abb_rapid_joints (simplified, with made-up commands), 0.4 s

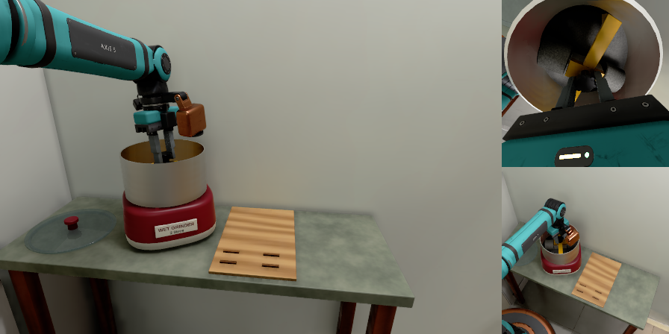R joints -5 -7 106 -6 82 109, 580 23 207, -2 -10 -99, 98 -22 0, 35. Camera -68 -393 460, 90 26 -35, 28 -96 1
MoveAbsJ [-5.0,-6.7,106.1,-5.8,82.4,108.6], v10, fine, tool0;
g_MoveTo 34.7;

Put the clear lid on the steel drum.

MoveAbsJ [-5.0,-6.7,106.0,-5.7,82.6,109.6], v10, fine, tool0;
g_MoveTo 47.7;
